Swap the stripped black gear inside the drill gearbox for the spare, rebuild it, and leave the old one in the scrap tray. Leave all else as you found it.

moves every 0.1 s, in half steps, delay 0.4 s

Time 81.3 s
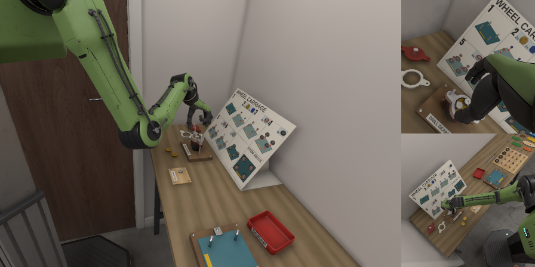C528 R507600455500600500585500553066t515506624i524588625m506588625r490540566e466568372

R500512500500498500500
hold
hold
Rt500504500i500496500m500496500
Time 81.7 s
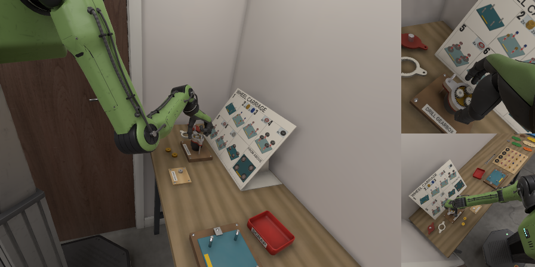C528 R508610452500600500584500554066t515506624i524588625m506588625r490540566e465568367

Rt500505500i500495500m500495500
Rt500505500i500495500m500495500
Rt500505500i500495500m500495500
Rt500499500i500495500m500495500
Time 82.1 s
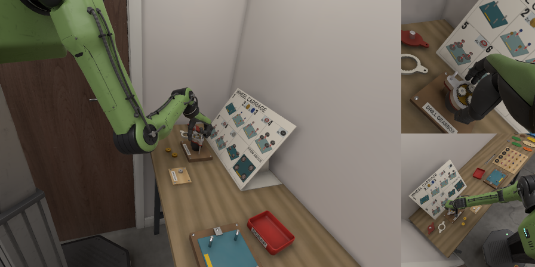C528 R508611452500600500584500555066t515506624i524587625m506588625r490540566e464569367

Ri500495500m500495500
Rt499500500i499500500m500500501
Rt500510500i499498500m500498500r500500499
Rt501518498i499495499m500494498r500500497
